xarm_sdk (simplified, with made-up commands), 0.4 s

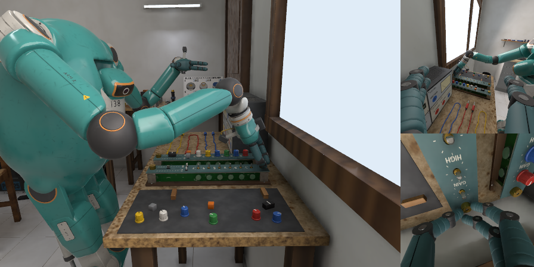R 597 -151 59, 46 18 -87, 9 96 25, 4, tips 0 -15 143, 12 14 144, -12 -3 142. L 368 292 340, 29 -96 -7, -96 -29 4, 126, tips 0 75 145, 12 -74 147, -12 -74 147. Base. Camera 425 -809 314, -1 97 -25, 100 1 -2
right.set_servo_cartesian([597.3, -151.3, 59.4, 164.0, 25.0, 167.8])
right.set_gripper_position(24)
right.move_thumb(0.0, -15.4, 142.7)
right.move_index(11.5, 13.8, 144.5)
right.move_middle(-11.5, -3.1, 141.8)
left.set_servo_cartesian([367.9, 292.5, 340.0, 148.8, -85.2, -42.0])
left.set_gripper_position(850)
left.move_thumb(0.0, 75.2, 145.4)
left.move_index(11.5, -74.1, 146.5)
left.move_middle(-11.5, -74.1, 146.5)
base.move(0.0, 0.0, 0.0)

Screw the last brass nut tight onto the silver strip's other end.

right.set_servo_cartesian([599.7, -149.4, 57.8, 163.5, 25.5, 205.6])
right.set_gripper_position(22)
right.move_thumb(0.0, -15.3, 142.4)
right.move_index(11.5, 13.0, 144.6)
right.move_middle(-11.5, -2.2, 141.6)
left.set_servo_cartesian([368.2, 293.0, 339.4, 148.0, -85.2, -41.2])
base.move(-0.1, 0.1, 0.0)
